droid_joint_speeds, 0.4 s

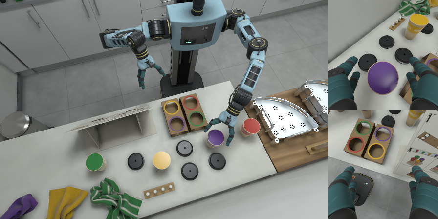R joints 153 98 -115 134 104 -93 107, 374 -306 224, 45 21 -87, 42 -91 0, 112, tips 19 -66 131, 19 66 131, -19 66 131, -19 -66 131. L joints 101 8 -101 48 -71 45 -96, 713 -33 162, 52 -49 -70, -69 -73 0, 104, tips 19 60 131, 19 -60 131, -19 -59 131, -19 60 131. Torso joints 624. Base. Camera 945 -323 1087, -41 5 -91, 16 99 -2

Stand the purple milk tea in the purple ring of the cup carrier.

[0.00, 0.00, 0.00, 0.00, 0.00, 0.00, 0.00, 0.00, 0.000, 0.000, 0.000, 0.000, 0.000, 0.000, 0.000, 0.000, 0.000, 0.000, 0.000, 0.000, -0.03, 0.00, -0.01, 0.00, -0.01, -0.03, 0.00, 0.06, 0.000, 0.000, 0.000, 0.000, 0.000, 0.000, 0.000, 0.000, 0.000, 0.000, 0.000, 0.000, 0.000, 0.000, 0.000, 0.000]
